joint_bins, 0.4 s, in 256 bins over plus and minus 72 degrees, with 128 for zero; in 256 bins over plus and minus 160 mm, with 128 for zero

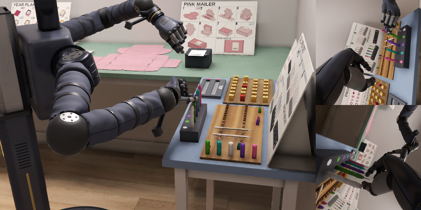R joints 103 115 -114 138 141 -20 -144, 411 -298 131, 95 9 -31, -8 100 5, 4, tips 15 33 124, 15 61 125, 7 42 70, -10 41 61, -21 39 56. L joints 95 28 -74 109 83 -52 -11, 491 -79 227, 43 -22 -87, 3 97 -23, 9, tips 15 -30 124, 15 -63 125, 6 -44 74, -10 -40 66, -21 -39 60. Torso joints 562. Base. Camera -205 -1308 615, 40 83 -39, 89 -45 -5

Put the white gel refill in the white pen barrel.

92 123 171 133 99 134 184 9 128 128 128 128 128 128 128 128 130 128 128 130 128 128 129 129 127 128 128 128 128 129 24 128 128 128 128 128 128 128 128 128 128 128 128 128 128 128 127 128 128 128
